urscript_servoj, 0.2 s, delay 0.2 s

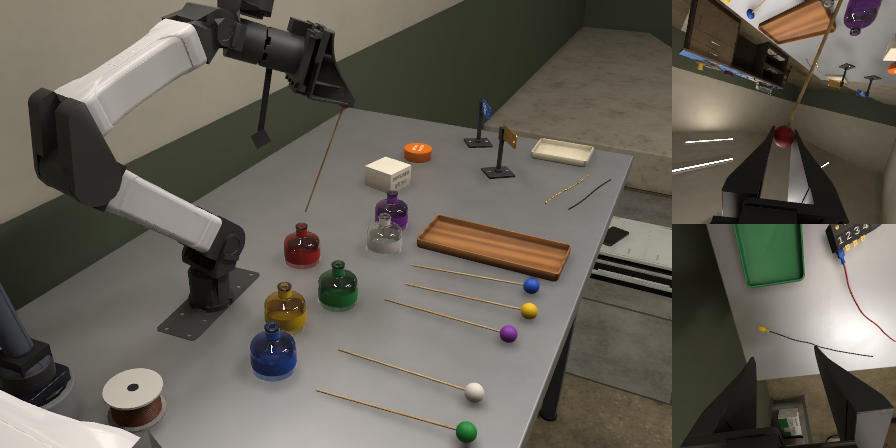R joints 0 29 70 85 90 1, 399 -295 114, -7 0 -100, 1 100 0, 75. L joints -73 -48 119 42 56 -9, 208 486 291, 75 58 -32, -62 78 -6, 24. Camera 593 -432 608, -35 81 -47, 92 40 0
servoj([0.0082, 0.5096, 1.2257, 1.4783, 1.5654, 0.0191]) # right
rq_move(0) # right
servoj([-1.2788, -0.8450, 2.0854, 0.7278, 0.9835, -0.1614]) # left
rq_move(174) # left

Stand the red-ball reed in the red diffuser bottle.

servoj([-1.7028, -1.0014, 2.2414, 0.6122, 0.6806, -0.0635]) # left
rq_move(177) # left
